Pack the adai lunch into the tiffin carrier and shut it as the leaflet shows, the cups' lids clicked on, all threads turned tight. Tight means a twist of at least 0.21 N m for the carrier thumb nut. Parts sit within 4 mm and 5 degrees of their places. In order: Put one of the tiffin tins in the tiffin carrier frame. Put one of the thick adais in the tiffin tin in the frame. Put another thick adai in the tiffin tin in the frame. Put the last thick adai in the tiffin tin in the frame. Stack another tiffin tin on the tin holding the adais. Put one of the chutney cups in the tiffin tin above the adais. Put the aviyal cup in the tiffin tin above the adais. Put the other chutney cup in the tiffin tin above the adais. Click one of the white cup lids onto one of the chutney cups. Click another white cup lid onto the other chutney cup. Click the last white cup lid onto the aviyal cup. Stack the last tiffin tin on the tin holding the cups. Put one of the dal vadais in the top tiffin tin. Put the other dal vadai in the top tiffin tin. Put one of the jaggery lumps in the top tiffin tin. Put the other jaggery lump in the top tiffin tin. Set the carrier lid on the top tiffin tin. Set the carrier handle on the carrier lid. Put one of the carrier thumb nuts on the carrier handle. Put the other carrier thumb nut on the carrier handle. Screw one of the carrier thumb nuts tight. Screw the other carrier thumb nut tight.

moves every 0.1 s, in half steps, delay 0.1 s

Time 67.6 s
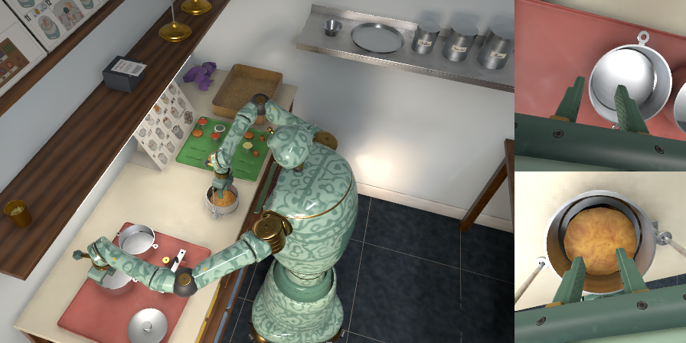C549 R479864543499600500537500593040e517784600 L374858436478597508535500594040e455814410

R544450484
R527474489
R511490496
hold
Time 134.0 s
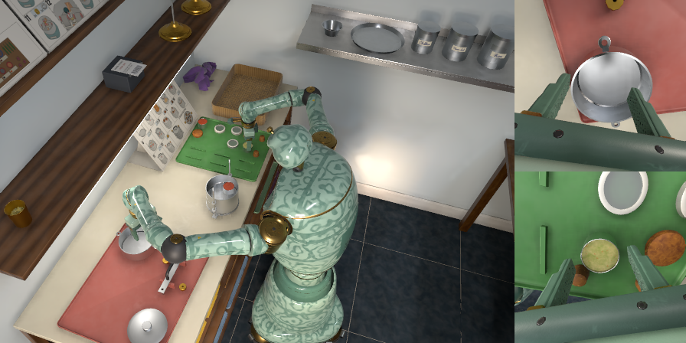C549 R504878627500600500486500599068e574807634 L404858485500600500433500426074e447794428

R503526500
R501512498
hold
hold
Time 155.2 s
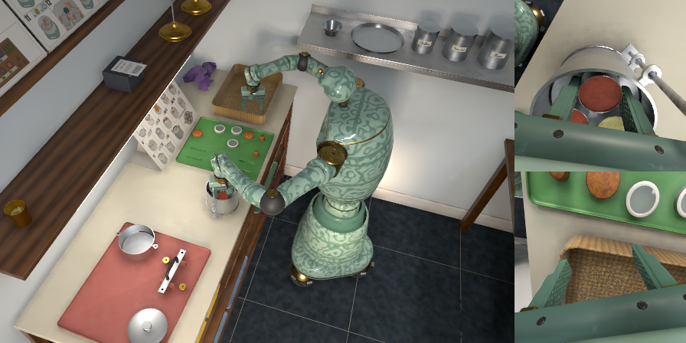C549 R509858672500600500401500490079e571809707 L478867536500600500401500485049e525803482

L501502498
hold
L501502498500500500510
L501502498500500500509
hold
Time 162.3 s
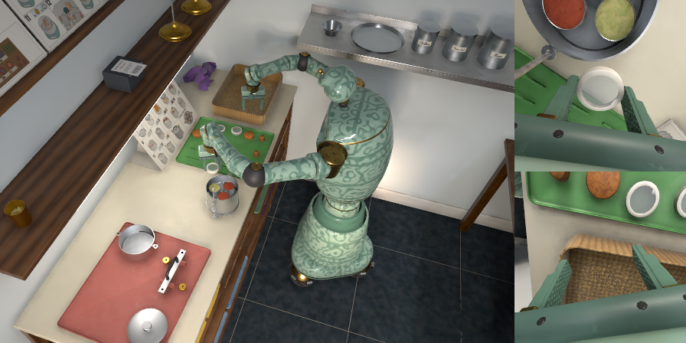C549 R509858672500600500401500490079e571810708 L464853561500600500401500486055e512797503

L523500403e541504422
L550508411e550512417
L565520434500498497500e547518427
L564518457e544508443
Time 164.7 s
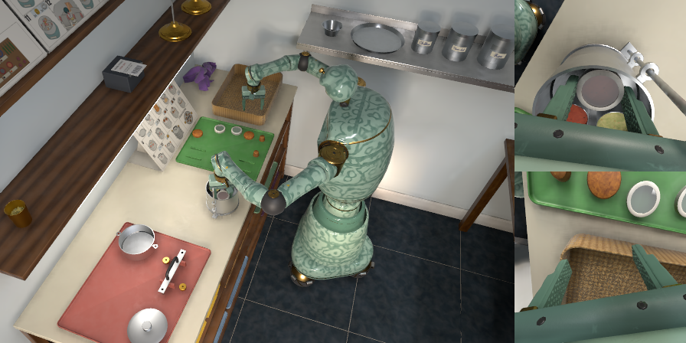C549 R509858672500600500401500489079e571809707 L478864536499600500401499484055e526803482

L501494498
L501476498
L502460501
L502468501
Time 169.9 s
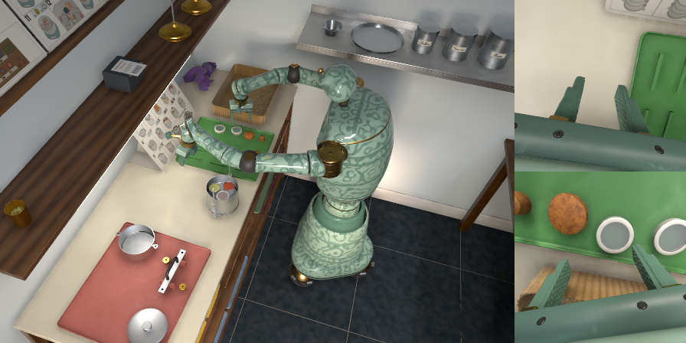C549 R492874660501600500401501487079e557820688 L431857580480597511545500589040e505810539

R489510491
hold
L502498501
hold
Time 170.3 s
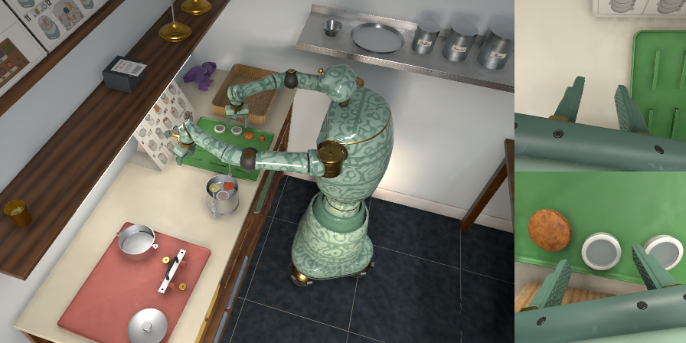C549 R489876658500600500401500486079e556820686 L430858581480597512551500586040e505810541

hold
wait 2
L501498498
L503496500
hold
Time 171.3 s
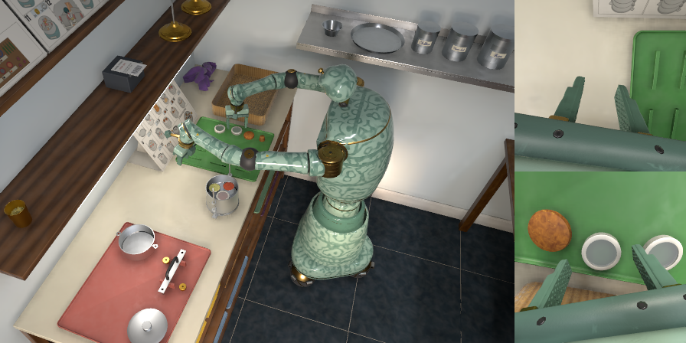C549 R489877658500600500401500486079e556820686 L430858581479597512551500586040e505810540

R498528506
R499534504
R499528502
R502520501 L503498500
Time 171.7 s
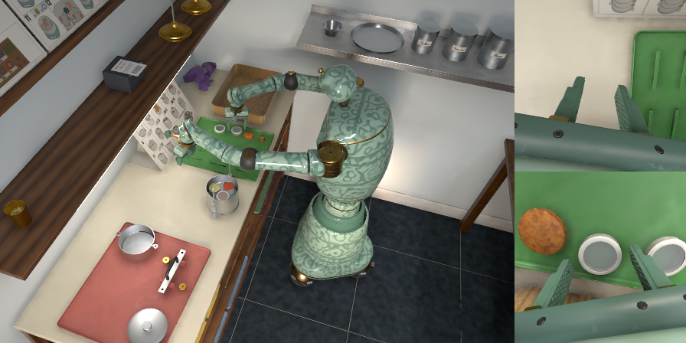C549 R489882659500600500401500486073e556824685 L430858581479597512551500586040e505810540

R501510498
hold
hold
R502498501500500500460
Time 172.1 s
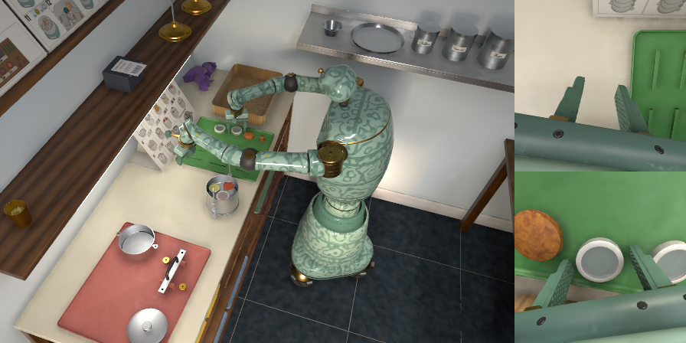C549 R489884659500600500401500486073e556825685 L430858581479597512551500586040e505810540

R502498501500500500460
R502498501500500500460
R501498498500500500490
R501494498500502500490
R505466497500508500490
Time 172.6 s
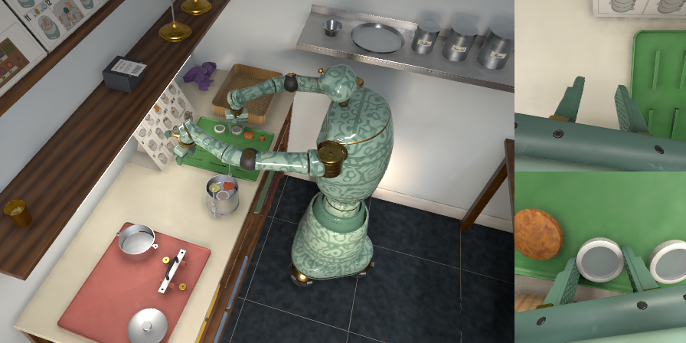C549 R489884659500600500401500486055e556825685 L430858581479597512551500586040e505810540

R514438496500516500500
R527426489500526500500
R542428483501534498500
R555432478500538497500
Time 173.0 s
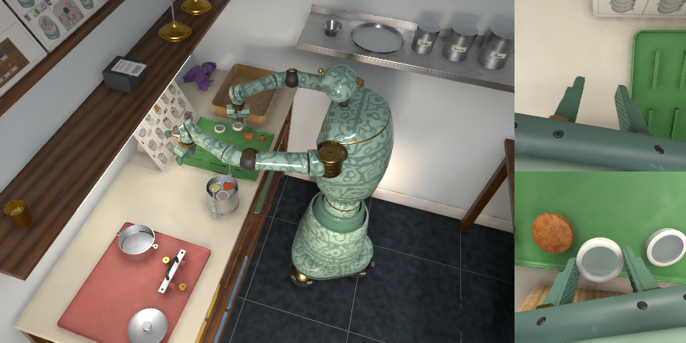C549 R492872658499600500400499501055e558817691 L430858581479597512551500586040e505810540

R559436476500538497500
R560438474500538497500
R560438474500538497500
R557442477500538497500
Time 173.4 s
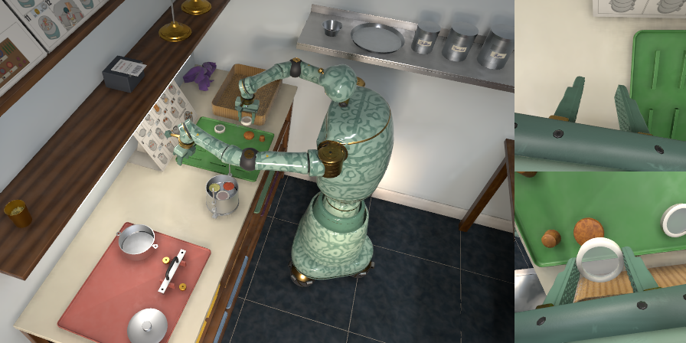C549 R504859653499600501404499529055e562806697 L430858581480597512551500586040e505810540

R552448481500534497500
R531468487500520497500
R512488495
hold
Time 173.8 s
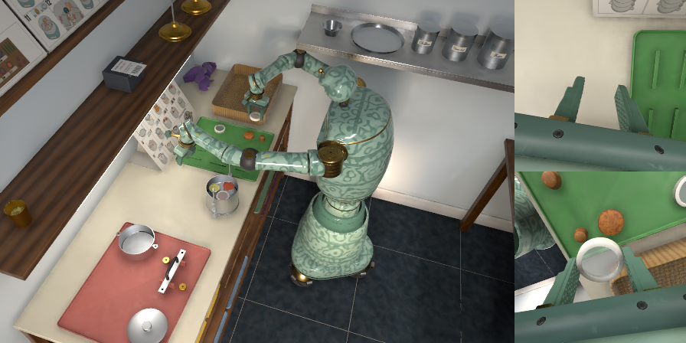C549 R512850649499600501411499546055e564799699 L430857581479597512551500586040e505810540

hold
hold
B501504502
B504512505
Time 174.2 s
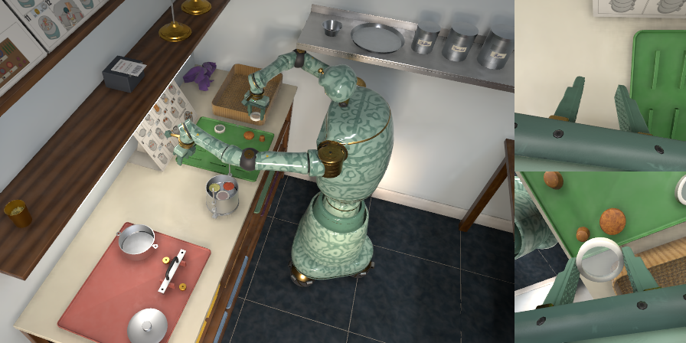C549 R512850649500600500411500546055e564799699 L430858581479597512551500586040e505810540

B507521508
B510529511
B512537513
B514543515
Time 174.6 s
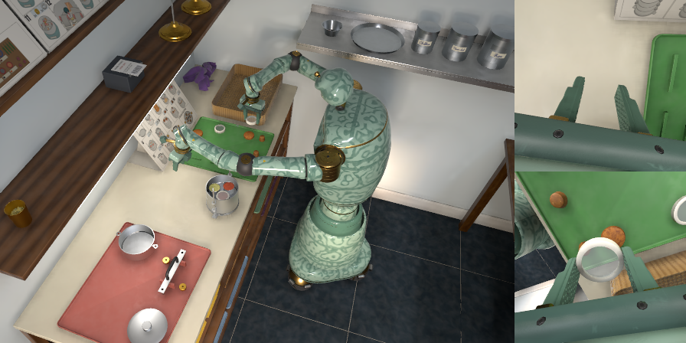C549 R506850640500600500410500544055e556799691 L425857570479597511549500587040e501810531

B515549518
B517554520
B518557521
B519558521
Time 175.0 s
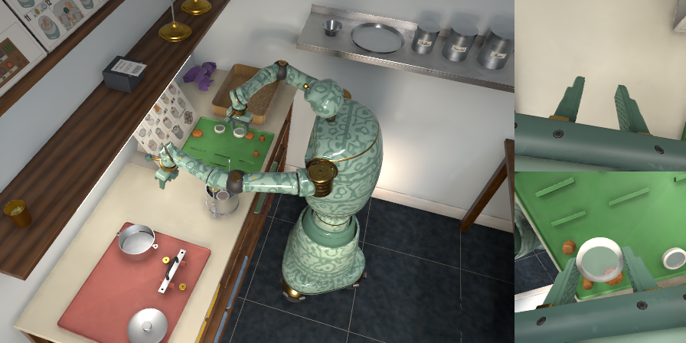C549 R491850617500600500408500540055e538799670 L413857543479597510544500590040e491810507

B519559521
B518558521
B517556521
B516553519
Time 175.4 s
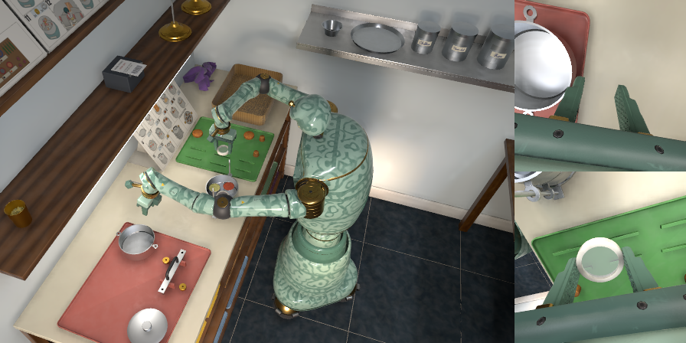C549 R471850583500600501406500533055e513799637 L399858504478597509538500593040e479810471

B515547517
B514541515
B511534513
B509527510
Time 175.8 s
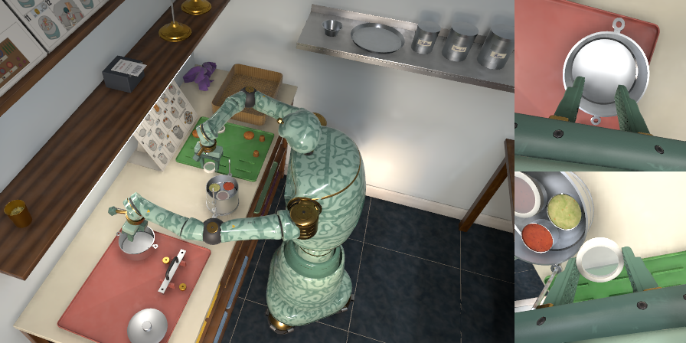C549 R460850562500600501404500529055e502799621 L392858480478597508534500594040e474810454

B506518506
B503509503
hold
hold
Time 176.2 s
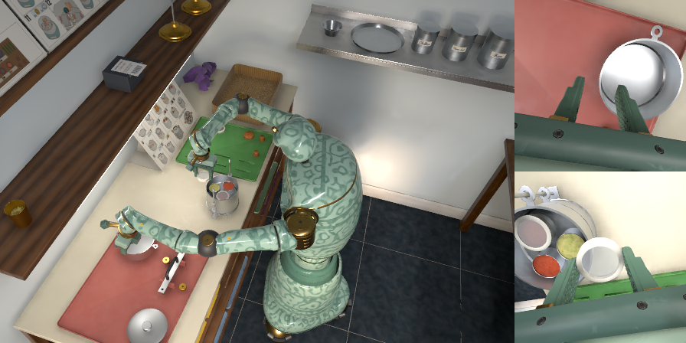C549 R456850551500600501404500527055e496799611 L389858468478597508532500595040e471810443

hold
hold
R521504497500514500500
R542508496500528500500
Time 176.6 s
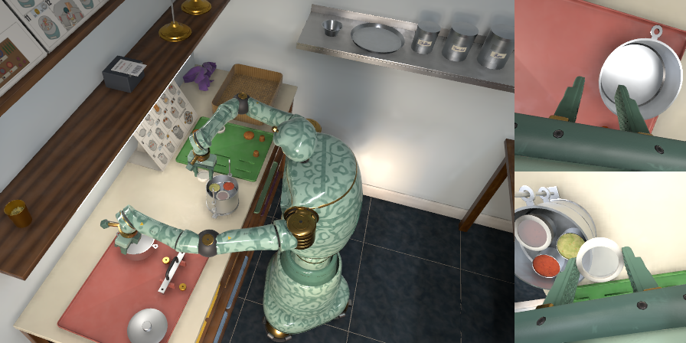C549 R456850551500600500404500527055e496799611 L389858468477597508532500595040e471810443

R551510495500534500500
R549510494498534499500
R549512494500534497500
R549512494500534497500
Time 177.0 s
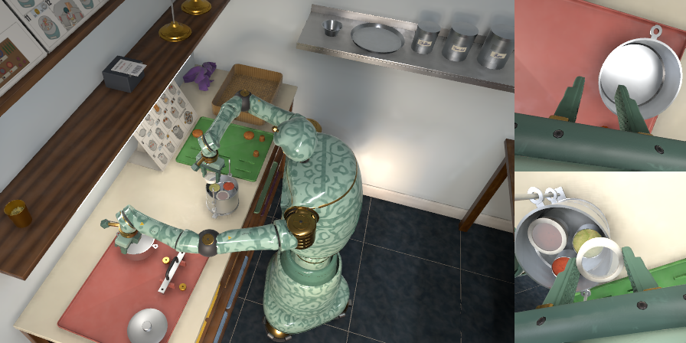C549 R465853550499600500412499548055e498797615 L389858468477597508532500595040e471810444

R549510494500534500500
R548510495500534500500
R548510495500532497500
R543510494500530497500
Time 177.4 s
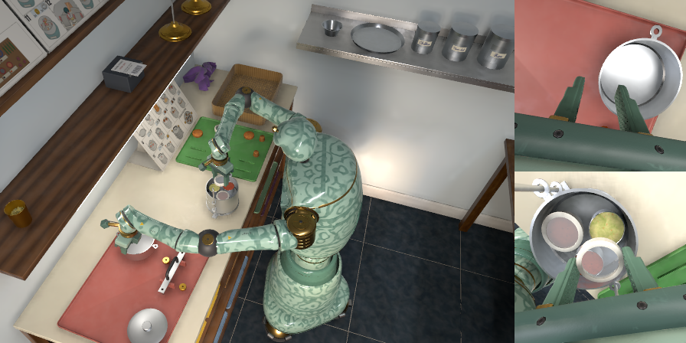C549 R475855549499600500427499569055e500794617 L389858468477597508532500595040e471810444

R528506494500518500500
R513502497
hold
R502498501500500500500
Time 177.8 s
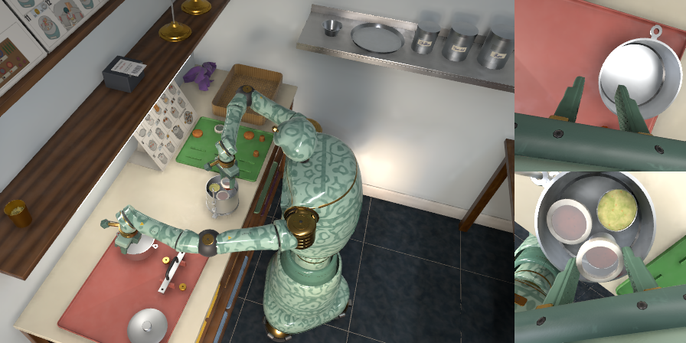C549 R481857548500600500438500578055e500793617 L389858468477597508532500595040e471810444

hold
R502500501
R505514504
R509526505
R509526505
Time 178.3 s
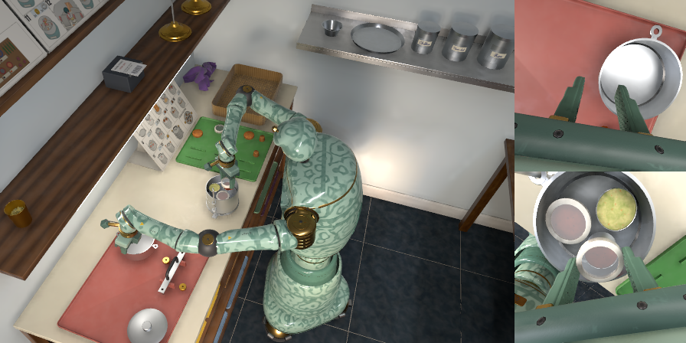C549 R481858549500600500438500578055e500793618 L389858468477597508532500595040e471810444

R503518503
R502514501
R500510500
R501508498
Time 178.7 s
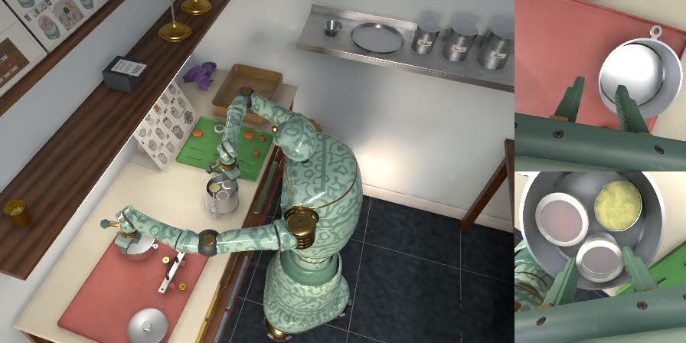C549 R482863549500600500438500578055e500797618 L389858468477597508532500595040e471810444

R501508498
R502512501
R502516501
R502518501
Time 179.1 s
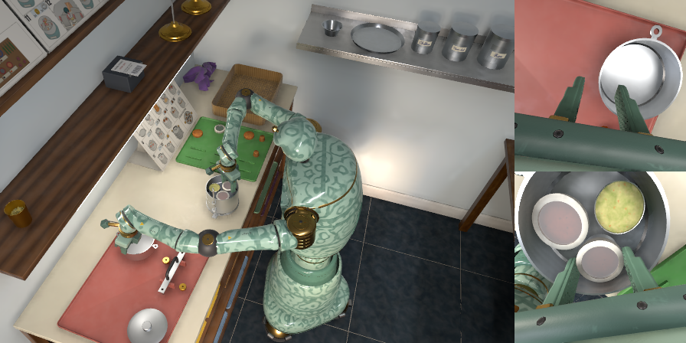C549 R482865549500600500438500578055e500798618 L389858468477597508532500595040e471810444

R502524501
hold
R502520501
R502508501
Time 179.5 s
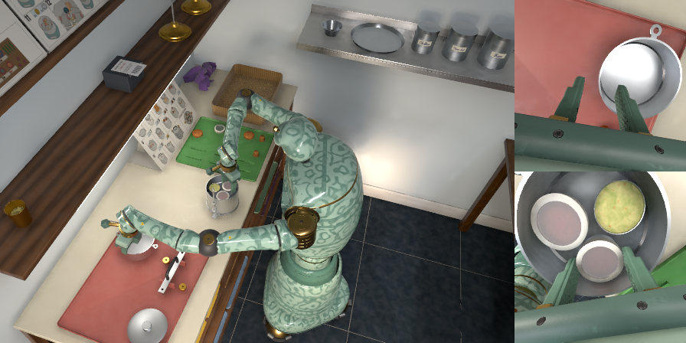C549 R482865549499600500438499578055e500798618 L390857468477597508532500595040e471810444

R502494501
R502474501
R503460500
R503468500
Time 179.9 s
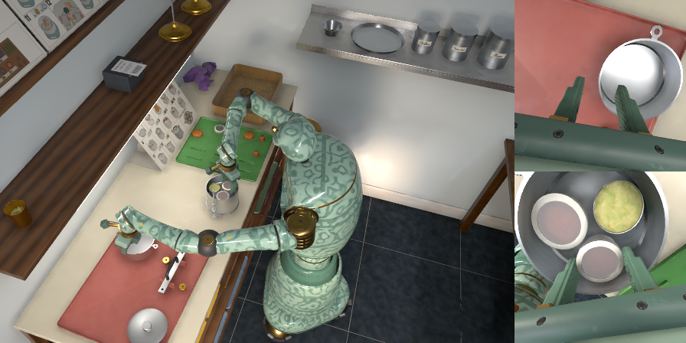C549 R482863549500600500438500578055e500797618 L389858468477597508532500595040e471810443

hold
hold
hold
R501498498
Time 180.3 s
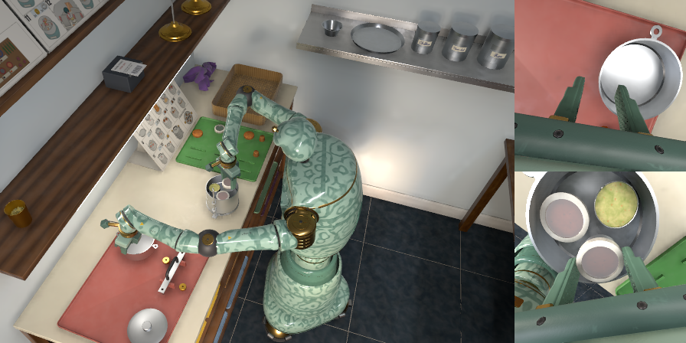C549 R482859549500600500438500578055e501794618 L389858468477597508532500595040e471810444

R501502498
R501518498
R502534501e496532502
R503528503
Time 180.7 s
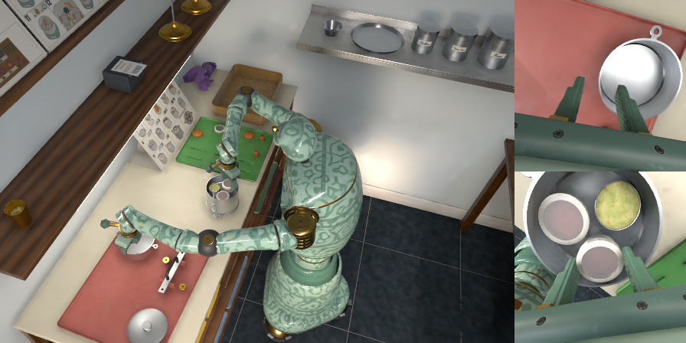C549 R482863549500600500438500578055e500797618 L389858468477597508532500595040e471810443

R502514501500500500510
hold
hold
hold
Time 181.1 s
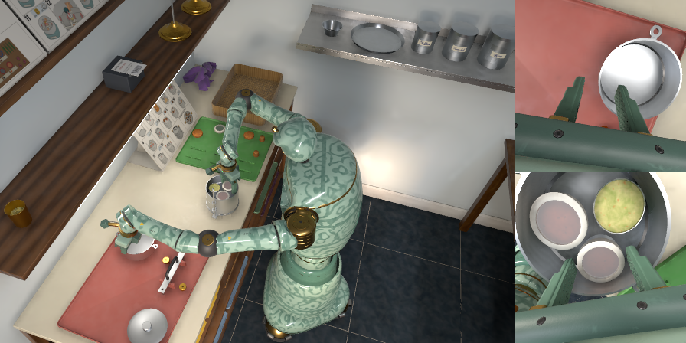C549 R482865549500600500438500578065e500799618 L389857468477597508532500595040e471810443

R502494501
R502460501
R502426507500500500514
R503410528
R502418554
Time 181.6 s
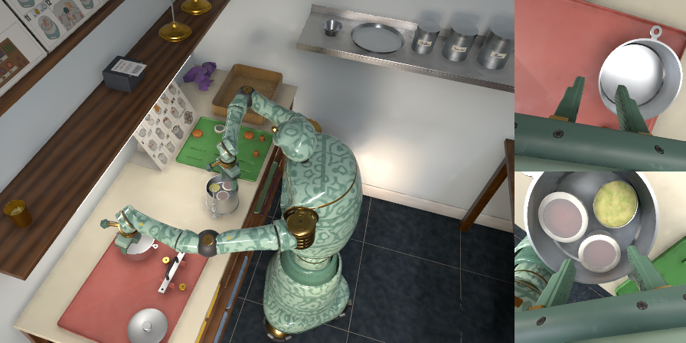C549 R482855551500600500438500578079e503790621 L389858468477597508532500595040e471810443

R504446581
R506480600
R505504610
R505518613501502498500
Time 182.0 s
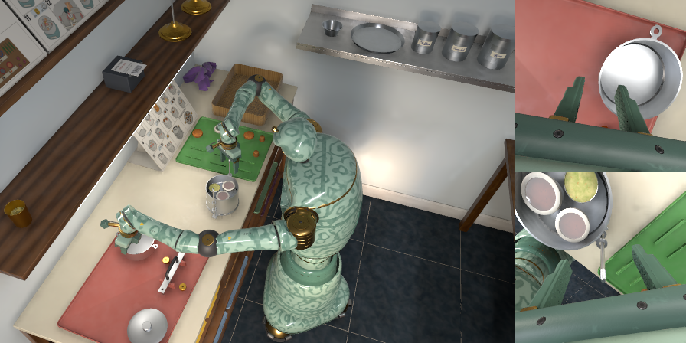C549 R483845566500600499438500578079e514788631 L389858468477597508532500595040e471810443

R504524612503508500500
R502524611502514501500
R500524611502516501500
R494524611501518498500
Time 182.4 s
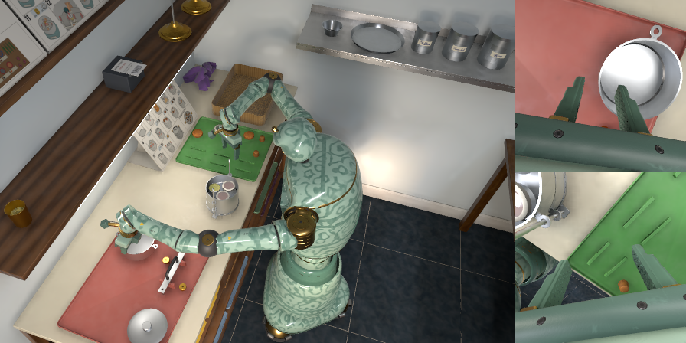C549 R484850589500600499442500581079e530795644 L389858468477597508532500595040e471810443

R490526610501520498500
R484526611503520500500
R482524610503520500500
R477524610502520501500
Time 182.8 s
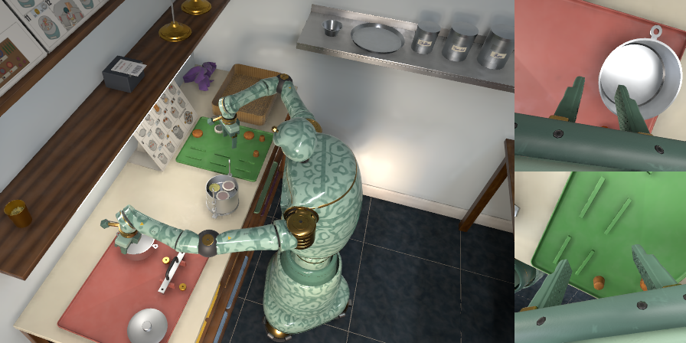C549 R481855615500600500455501589079e545801650 L389858468477597508532500595040e471810443

R474526608502520501500
R471524608502520501500
R468524605502518501500
R468528605503518500500
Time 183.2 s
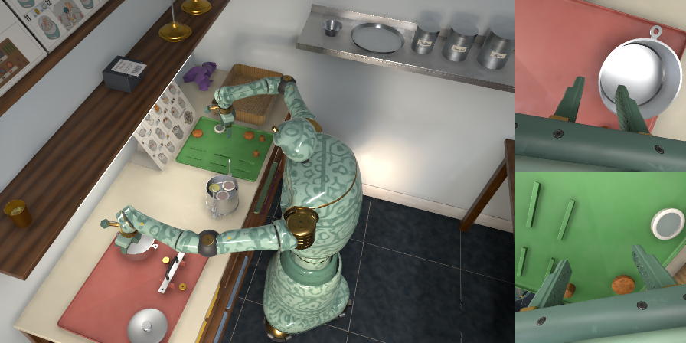C549 R475860637500600499468501595079e546804650 L389858468477597508532500595040e471810443

R466536604503520500500
R468544595502520501500
R476558573502518501500
R488566547502514501500
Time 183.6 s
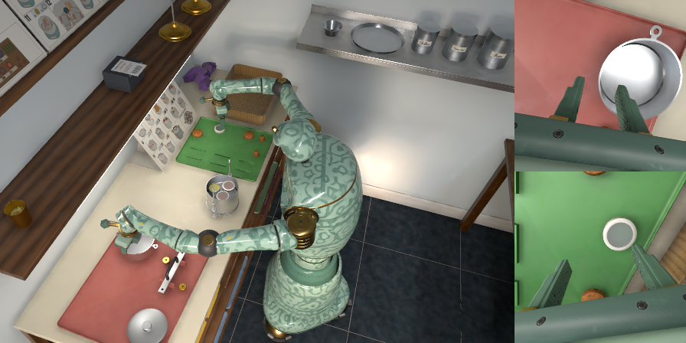C549 R469869658501600499481501598079e538807648 L389858468477597507532500595040e471810443

R495544522503508503500e488508495
R498516509503504503500
hold
hold
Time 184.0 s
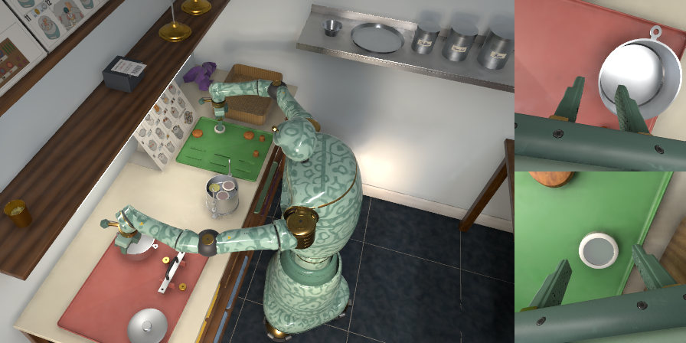C549 R467876662500600500486500599079e537808648 L389857468477597508532500595040e471810444

hold
hold
R503516497500500500494
R505532494
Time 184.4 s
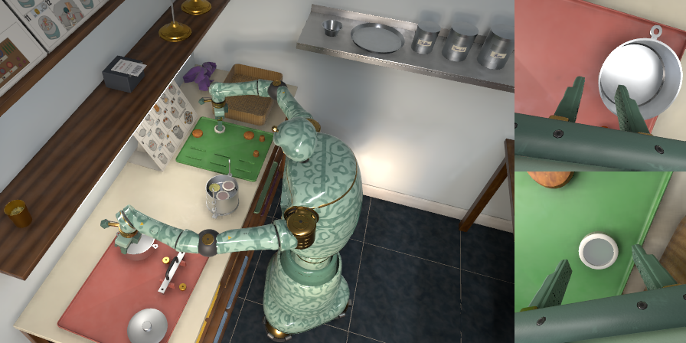C549 R467876662500600500486500599079e537808648 L389858468477597508532500595040e471810444

R504536495
R501530498
R503520500
R501510498
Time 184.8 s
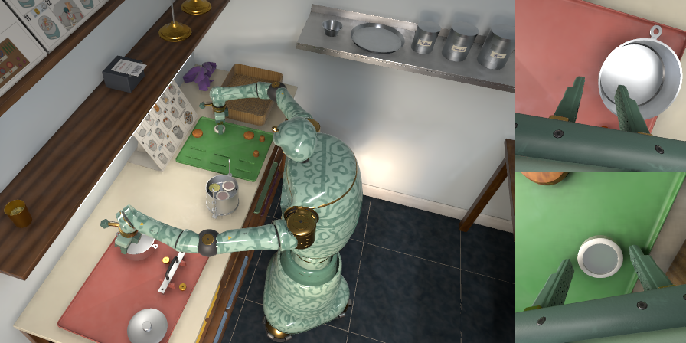C549 R468884662500600500486500599073e536811647 L389858468477597508532500595040e471810444

hold
hold
R502500501500500500460
R502500501500500500460
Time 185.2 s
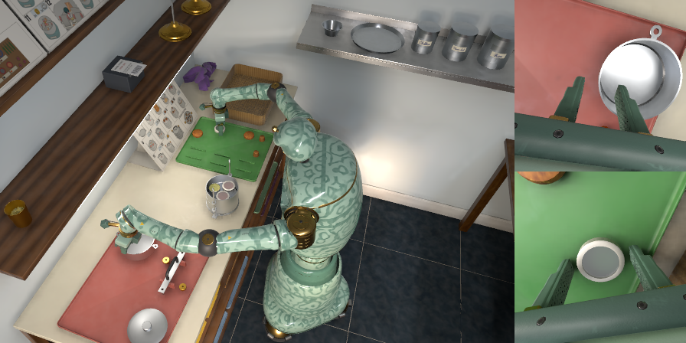C549 R468884662500600500486500599073e536811647 L389858468477597508532500595040e471810444

R501500498500500500460
R501500498500500500490
R500494497500500500490
R500464487500500500490
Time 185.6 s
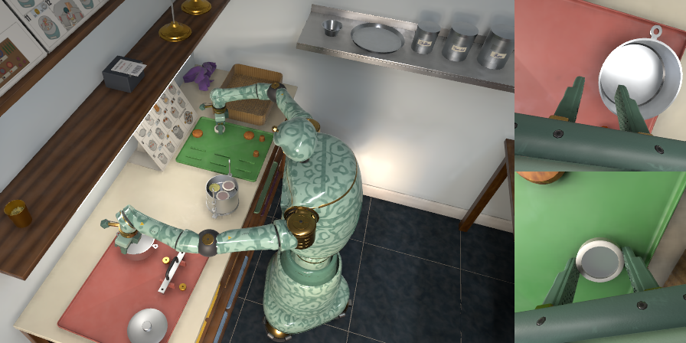C549 R468885662500600500486500599056e536811647 L389858468477597508532500595040e471810444

R501436470
R501436439
R501454410
R501468395
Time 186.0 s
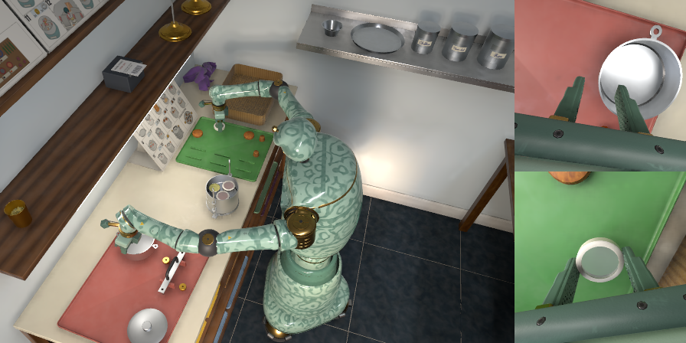C549 R468874653500600501486499599056e539807648 L390857468477597508532500595040e471810444

R502472388
R502472388498504499500e482482493
R500472389498508499500e476480491
R500472389498512499500e469480487
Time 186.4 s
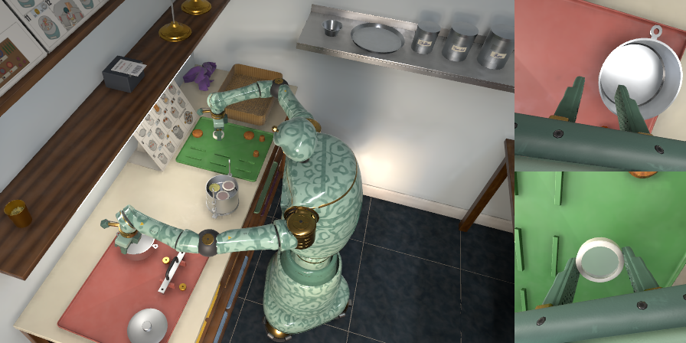C549 R467868630500600501488499599056e536804647 L389857468477597508532500595040e471810444

R502474388498516499500
R502472388498518499500
R503472389498520499500
R500472389498520499500
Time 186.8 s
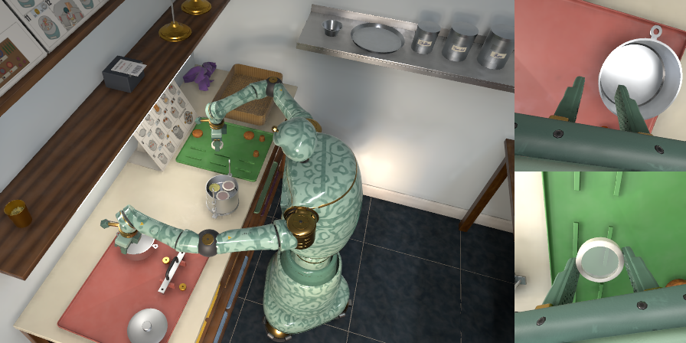C549 R467863609500600501498499600056e530801644 L389858468477597508532500595040e471810444

R500472389498520499500
R500472389497518500500
R502474390499518502500
R502474390500520500500
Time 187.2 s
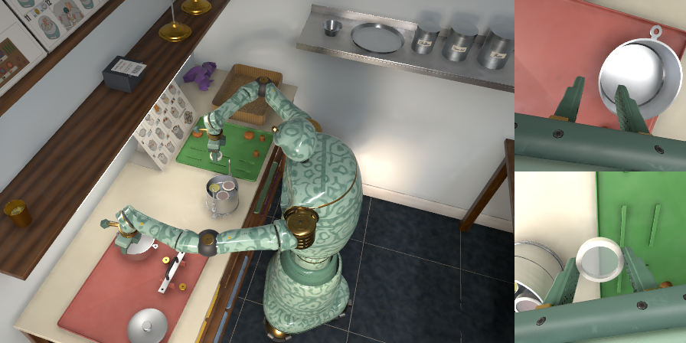C549 R467858586500600501513499599056e518795636 L389858468477597508532500595040e471810444

R502474390498520499500
R501476392497518500500
R500482393499518502500
R501502408500518500500
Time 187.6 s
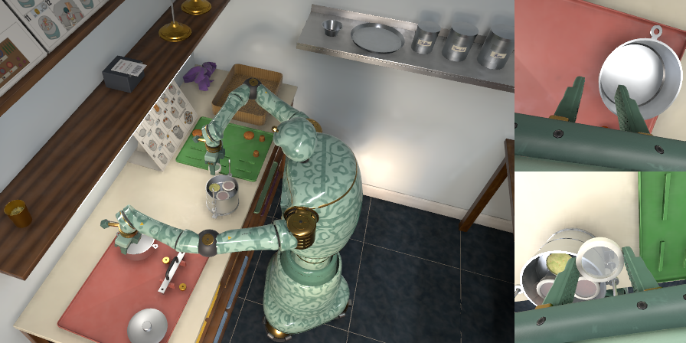C549 R467852563500600501527499596056e505788623 L389858468477597507532500595040e471810444

R502520429500516500500
R502518460497508500500
hold
hold
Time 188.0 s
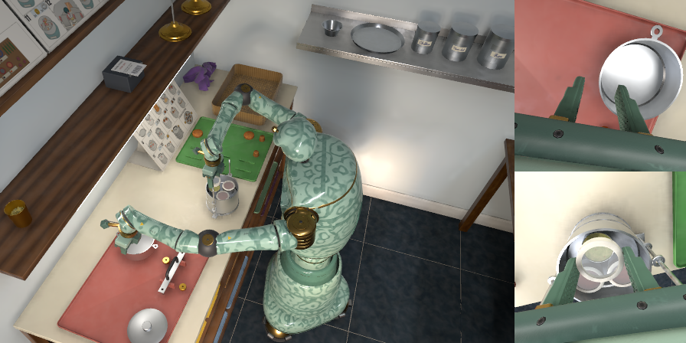C549 R467855547500600500537500593056e498786611 L389858468477597508532500595040e471810444

R502500501
hold
hold
R500522500
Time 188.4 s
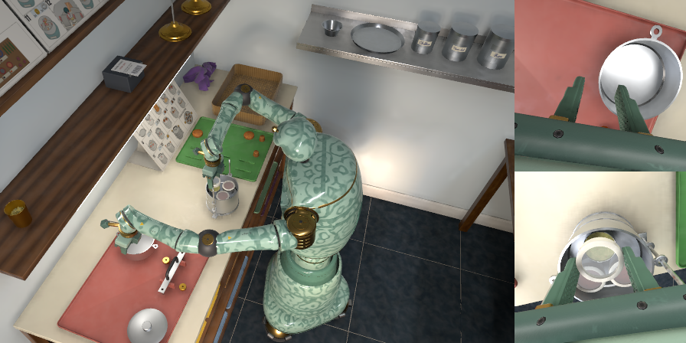C549 R467855547500600500537500593056e498786611 L389858468477597508532500595040e471810444

R500542500
R500540500
R502526501
R503514500
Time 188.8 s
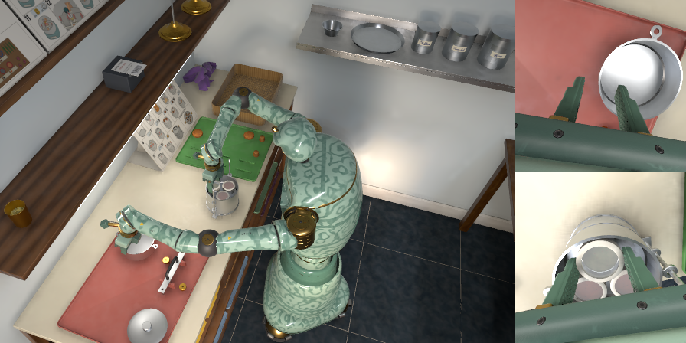C549 R467862547500600500537500593056e497791611 L389858468477597508532500595040e471810444

R503508500
R500506500
R500508500
R500512500
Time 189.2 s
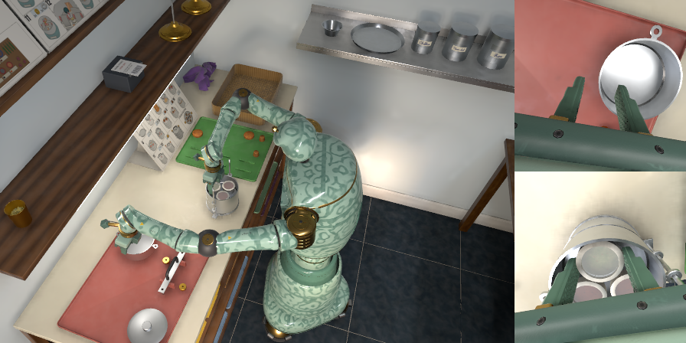C549 R467864547500600500537500593056e497792611 L389858468477597508532500595040e471810444

R501516498
R503520500
R503526500
hold
